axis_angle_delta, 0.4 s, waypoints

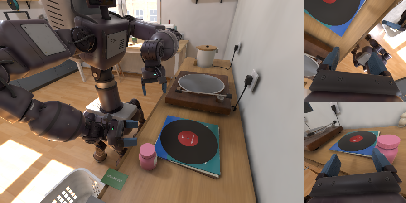R 490 -396 75, 91 42 -8, 42 -91 -1, 86. L 519 -234 197, 1 0 -100, -87 -49 -1, 78. Camera 723 -738 507, -32 76 -57, 93 37 -4

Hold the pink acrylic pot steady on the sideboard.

right position: 1.1 -10.0 0.5; rotation: 0.85 -0.38 0.36 0.1; gripper: 9.4
left position: 0.0 0.0 0.0
